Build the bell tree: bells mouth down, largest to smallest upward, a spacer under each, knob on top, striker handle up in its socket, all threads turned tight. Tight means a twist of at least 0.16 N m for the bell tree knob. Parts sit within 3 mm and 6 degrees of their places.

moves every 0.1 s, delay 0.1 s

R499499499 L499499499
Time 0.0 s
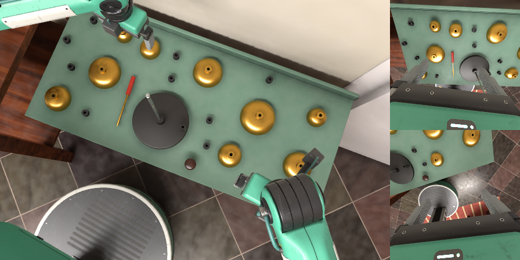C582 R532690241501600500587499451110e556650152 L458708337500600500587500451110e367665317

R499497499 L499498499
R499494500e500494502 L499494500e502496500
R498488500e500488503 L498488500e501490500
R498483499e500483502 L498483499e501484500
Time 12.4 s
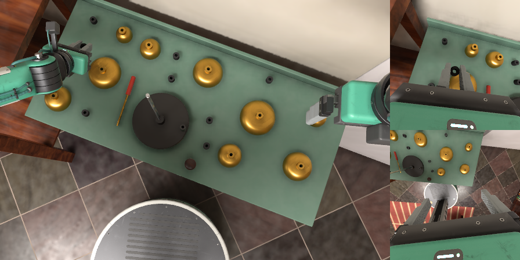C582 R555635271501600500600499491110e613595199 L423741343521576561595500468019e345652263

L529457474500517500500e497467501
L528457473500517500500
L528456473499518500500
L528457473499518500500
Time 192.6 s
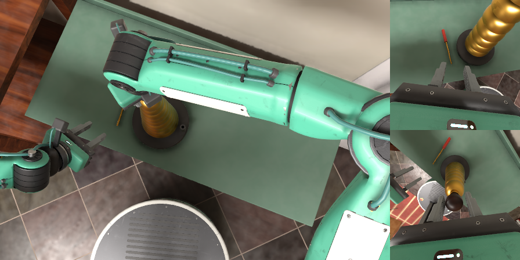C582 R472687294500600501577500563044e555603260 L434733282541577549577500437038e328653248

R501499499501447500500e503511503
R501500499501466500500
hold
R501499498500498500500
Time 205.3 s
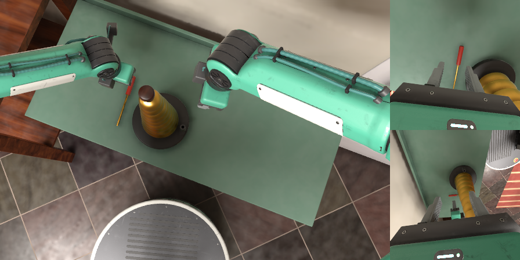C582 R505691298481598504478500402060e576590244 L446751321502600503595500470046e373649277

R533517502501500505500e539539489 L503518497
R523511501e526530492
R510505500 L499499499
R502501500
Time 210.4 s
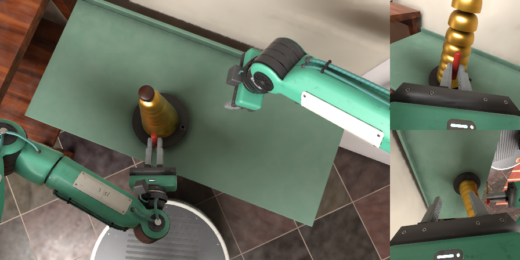C582 R517697299475597505478500402060e593605238 L473730276499528596600499501013e393691266

L539476517522495501500e528533475
L532469524517497501500e520521482
L521474525510499501500e509514487
L511491519e502515486
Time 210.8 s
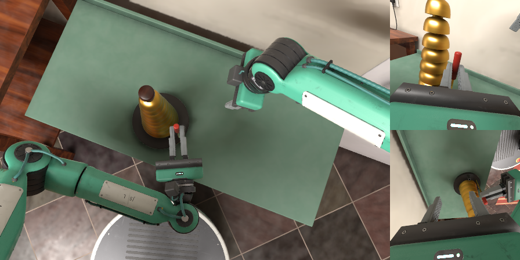C582 R518697299475597505478500402060e593605238 L487720284493502600600499507013e402705256

L505504511e500513487
Le499507493
hold
L499500500500500500500
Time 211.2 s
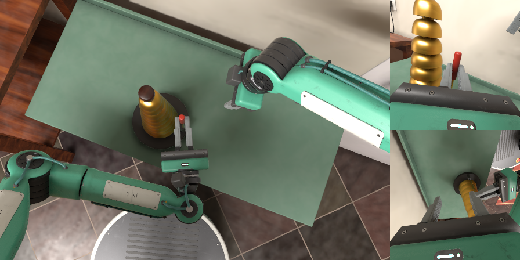C582 R518697299475597505478500402060e593605238 L490720288493500600600500507013e403710251

hold
L498501500
L497504501e498504495
L497506501e496508491
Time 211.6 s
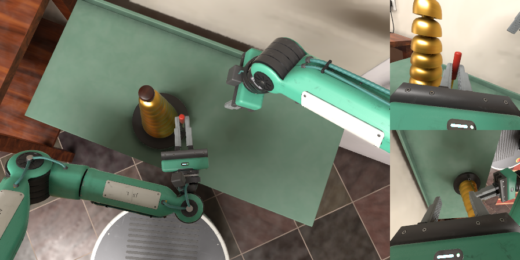C582 R518697299475597505478500402060e593605238 L489721289493500600600500507013e403710251

L497507500e497509490
L498507499e498509490
L499507499e499508490
L499506500e499508490
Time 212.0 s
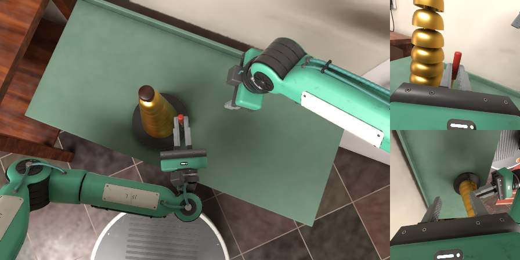C582 R518697299475597505478500402060e593605238 L489724289493500600600500507013e401714247

L499505499e499508490
L499503499e499506492
hold
hold
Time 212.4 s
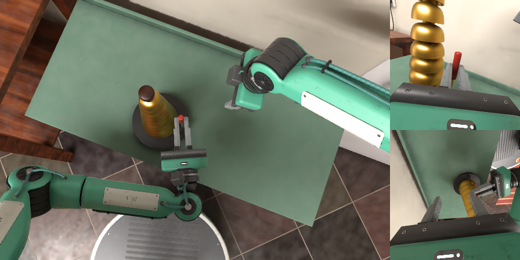C582 R518697299475597505478500402060e593605238 L489727289493500600600500507013e401717243

hold
L499506498
L499513497501500500500
L499515497
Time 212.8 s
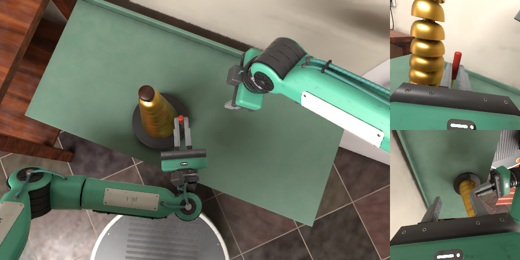C582 R518697299475597505478500402060e593605238 L489728289493500600600500507013e401717242

L499513498
L499510499
L499507499
L499504499
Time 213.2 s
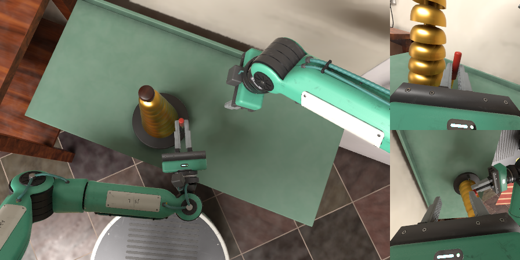C582 R518697299475597505478500402060e593605238 L489734288493499600600500507013e401719240

hold
hold
hold
L499501499500500500510
hold
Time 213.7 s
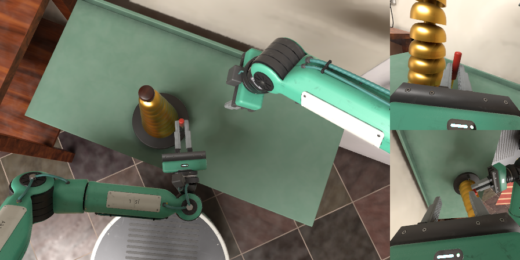C582 R518697299475597505478500402060e593605238 L489734288493499600600500507013e401719240

hold
hold
L499498495
L500497488
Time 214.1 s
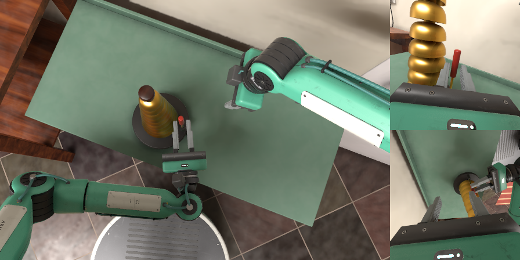C582 R518697299475597505478500402060e593605238 L489735288493499600600500507023e401719240

L501495479e500510484
L501492471e499518471
L501488468e499521464
L501484468e500520462
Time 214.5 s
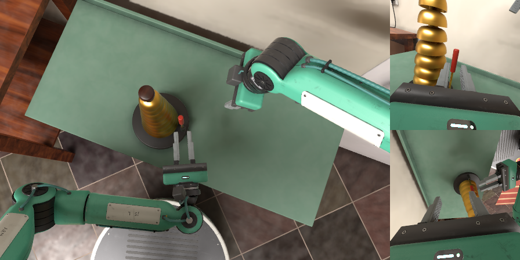C582 R518697299475597505478500402060e593605238 L490732279493500600600500507023e401723233

L501483473e502516466
L501486479e502511475
L500490487
hold
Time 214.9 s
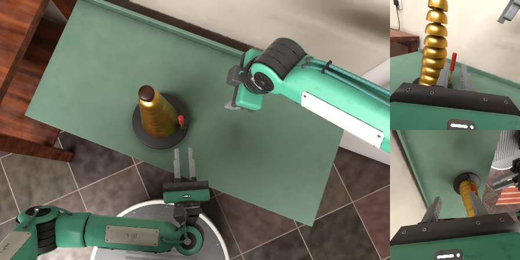C582 R518697299475597506478500402060e593605238 L490726269493500600600500507023e401730219

hold
hold
hold
L498504508499500499503
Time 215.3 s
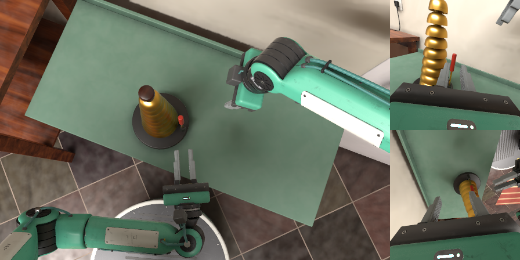C582 R518697299475597505478500402060e593605238 L490726269493499600600500507023e401730219

L497508518
R499499499 L496512527499500500500
L496513532498500500500
L496512531497500499500e498494513
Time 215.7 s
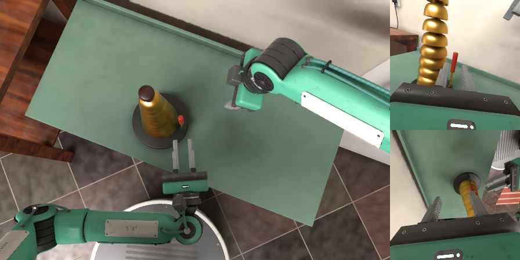C582 R518697299475597505478500402060e593605238 L489730277493501600600500507026e400730220

L497509528
L497506524
L498505519499500500500
L498502511499500500500
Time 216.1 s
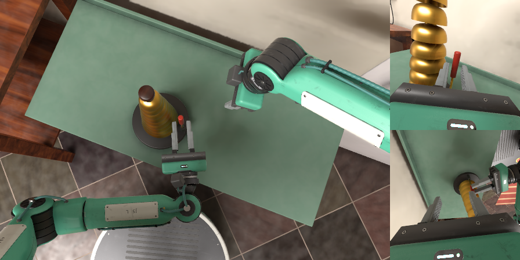C582 R518697299475597505478500402060e593605238 L489734289493503600600499507026e400728225

L499500503
hold
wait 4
L498499499
hold
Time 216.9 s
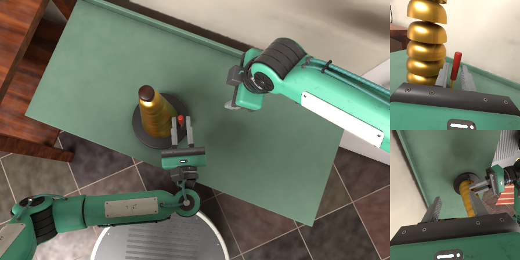C582 R518697299475597505478500402060e593605238 L488734291493504600600499507026e400727226

hold
hold
L499499499500500500474
hold
hold
